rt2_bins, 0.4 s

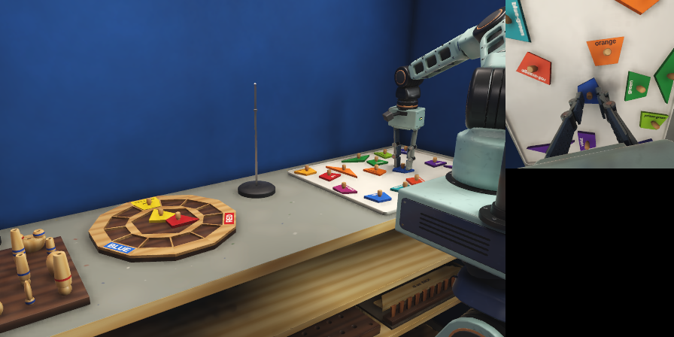R 531 -398 35, 1 -4 -100, 98 20 0, 29. Base. Camera -357 744 448, 81 -51 -30, -53 -85 -2

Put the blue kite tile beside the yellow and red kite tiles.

0 128 128 128 128 128 128 253 128 128 128
